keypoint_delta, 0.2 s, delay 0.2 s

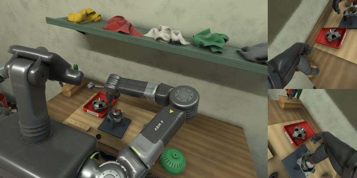R -72 559 668, 0 100 1, -9 -1 100, 59, tips 15 10 125, 24 85 126, 6 84 126, -10 40 66, -21 39 59. L -345 545 808, 0 100 0, -83 0 -55, 69, tips 15 -4 124, 21 -89 125, 4 -89 125, -13 -89 122, -27 -91 108. Base. Camera 711, 6 56 83, 99 -11 0

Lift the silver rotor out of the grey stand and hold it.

R537500466490500503507501494t500500500i500499500m501500500r500500500l500500501 L500500500497500498504500503t500500500i500500500m500500500r500500500l500499500 B500500500
